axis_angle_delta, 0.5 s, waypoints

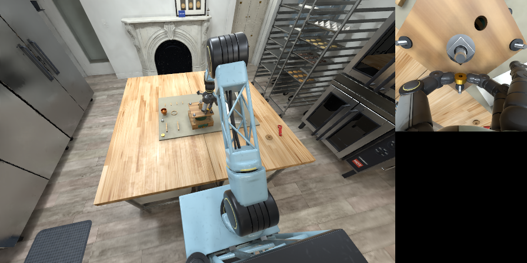R 798 -77 1068, 0 0 -100, 70 -71 0, 21, tips 0 -25 157, 30 111 167, 0 20 160, -30 110 169. Base. Camera 15 186 1792, 62 -14 -77, -22 -98 0

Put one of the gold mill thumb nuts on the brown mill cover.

position: 0.0 0.0 1.2; rotation: 0.70 -0.72 0.00 1.8; gripper: 0.6; thumb: 0.0 0.5 -0.2; index: 0.0 -1.5 0.8; middle: 0.0 -0.8 -0.3; ring: 0.0 -0.4 0.3
base: 0.0 0.0 0.0
